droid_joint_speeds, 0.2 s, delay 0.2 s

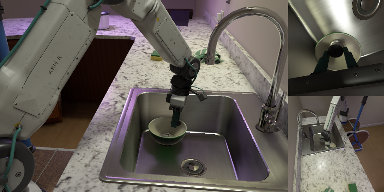R joints -51 36 99 6 47 58, 606 453 100, -9 1 -100, -20 -98 0, 39. Camera 571 -387 610, -9 89 -44, 99 10 0

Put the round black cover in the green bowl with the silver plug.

[-0.01, 0.18, 0.01, 0.02, -0.19, -0.02, 1.00]
